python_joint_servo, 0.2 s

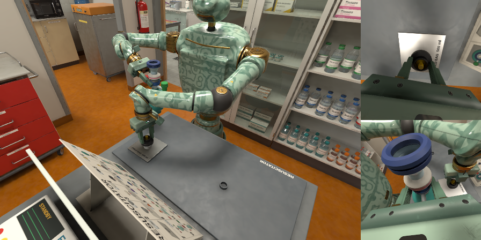R joints 99 61 -86 123 -64 51 -58, 409 -78 263, -3 86 -50, 100 4 0, 45. L joints 88 5 -83 66 112 -110 -3, 559 9 74, 0 0 -100, 99 -14 0, 42. Torso joints 288. Base. Camera 925 489 625, -62 -49 -61, -63 77 2
right.servo_j([1.736, 1.059, -1.494, 2.152, -1.111, 0.895, -1.015])
right.gripper.move(0.045)
left.servo_j([1.531, 0.096, -1.448, 1.143, 1.962, -1.919, -0.055])
left.gripper.move(0.042)
torso.move(0.288)
base.move(0.000, 0.000, 0.000)

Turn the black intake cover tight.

right.servo_j([1.735, 1.059, -1.493, 2.151, -1.109, 0.896, -1.017])
right.gripper.move(0.039)
left.servo_j([1.527, 0.093, -1.448, 1.137, 1.956, -1.915, -0.061])
